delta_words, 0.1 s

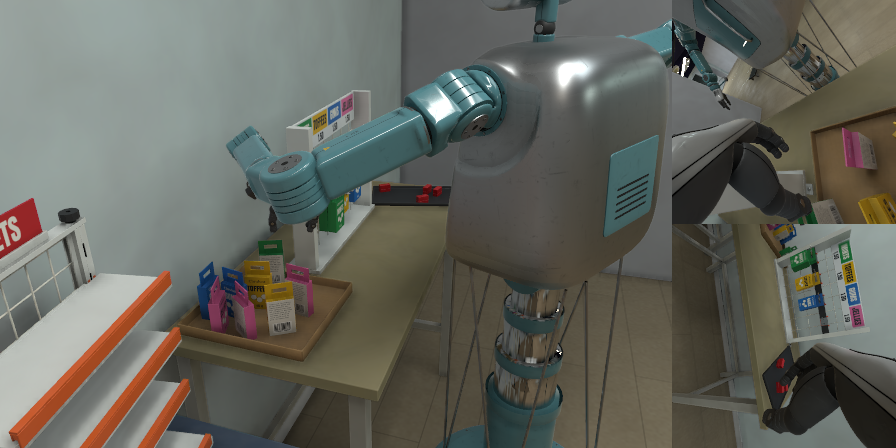R 519 551 1615, -6 85 52, -100 -4 -5, 24, tips 15 20 124, 15 74 126, 6 43 74. L -117 513 1161, -17 96 23, -95 -10 -29, 67, tips 15 -6 125, 24 -87 125, 7 -88 125. Base. Camera 703, -1 40 91, 100 4 0

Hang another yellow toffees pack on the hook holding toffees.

R right 0t501500500i500500500m500500500 L left 40 down 3 near 20 tipaway 1 cw 9 tipright 1 open 1t500500500i500500500m500500500 B500500500
